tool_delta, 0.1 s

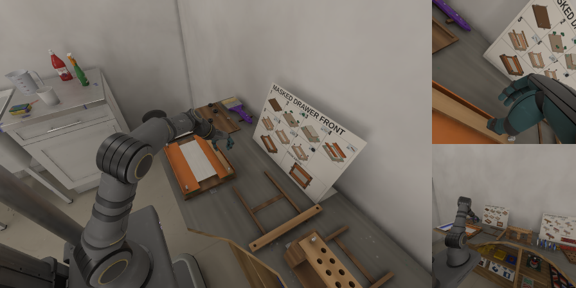R -4 603 578, 2 100 1, 97 -2 25, 34, tips 12 16 105, 18 63 105, 3 63 105. Base. Camera 703, -4 71 71, 100 5 0

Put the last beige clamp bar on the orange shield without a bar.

R415531500501499538501t500500500i500500500m500500500 B500500500
